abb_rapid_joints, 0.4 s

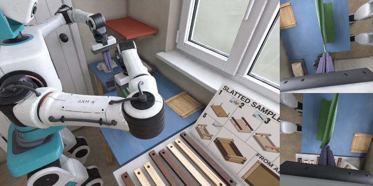R joints 97 46 -90 119 -90 90 -18, 413 -172 958, 12 0 -99, 99 1 12, 2. L joints 101 37 -89 115 -86 92 -11, 412 123 988, 12 1 -99, -99 0 -12, 2. Torso joints 351. Base. Camera 147 -648 1452, 40 66 -63, 85 -52 -1
T_ROB_R: MoveAbsJ [96.7,46.5,-90.0,119.3,-89.9,90.0,-17.6], vmax, fine, tool0;
T_ROB_R: g_MoveTo 2.3;
T_ROB_L: MoveAbsJ [100.8,36.6,-89.0,115.2,-85.6,92.3,-11.3], vmax, fine, tool0;
T_ROB_L: g_MoveTo 1.7;
Set_torso [351.3];
Set_base [0.0,0.0,0.0];

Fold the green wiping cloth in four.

T_ROB_R: MoveAbsJ [94.8,44.3,-92.9,112.5,-91.6,86.9,-22.1], vmax, fine, tool0;
T_ROB_R: g_MoveTo 0.1;
T_ROB_L: MoveAbsJ [98.2,35.2,-91.6,109.1,-88.0,89.8,-16.1], vmax, fine, tool0;
T_ROB_L: g_MoveTo 0.0;
Set_base [0.1,0.0,0.0];
